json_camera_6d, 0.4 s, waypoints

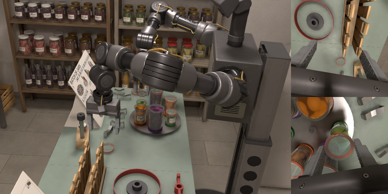R -19 -27 1739, -4 86 50, -93 -22 30, 57. L -150 115 1180, -4 87 50, -98 -12 14, 87. Base. Camera 993, 4 -87 -50
{"right": {"position": [-0.019, -0.027, 1.739], "rotation": [-0.367, 0.453, -0.812, -0.929, -0.217, 0.299], "gripper": 0.057}, "left": {"position": [-0.150, 0.115, 1.180], "rotation": [-0.176, 0.485, -0.857, -0.984, -0.118, 0.135], "gripper": 0.087}, "base": [0.000, 0.000, 0.000]}

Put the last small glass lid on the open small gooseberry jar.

{"right": {"position": [-0.021, 0.002, 1.755], "rotation": [-0.367, 0.453, -0.812, -0.929, -0.217, 0.299], "gripper": 0.047}, "left": {"position": [-0.150, 0.115, 1.180], "rotation": [-0.176, 0.485, -0.857, -0.984, -0.118, 0.135], "gripper": 0.087}, "base": [0.000, 0.000, 0.000]}
